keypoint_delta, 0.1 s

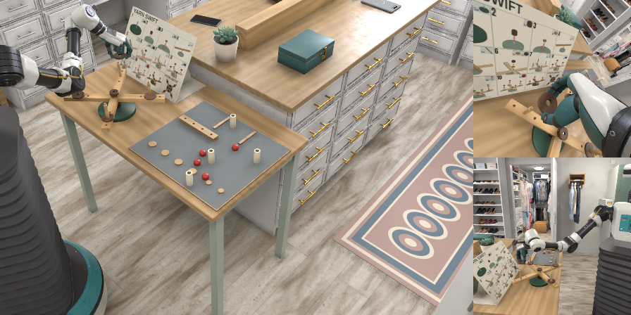R -471 1089 1778, 0 100 6, 100 -1 7, 44, tips 15 15 124, 24 76 126, 7 74 126, -10 42 56, -22 42 51. Base. Camera 2088, 1 69 73, 100 -2 0

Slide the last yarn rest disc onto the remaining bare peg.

R498501504514500500485500498t501519497i499490499m500490498r500500500l501499501
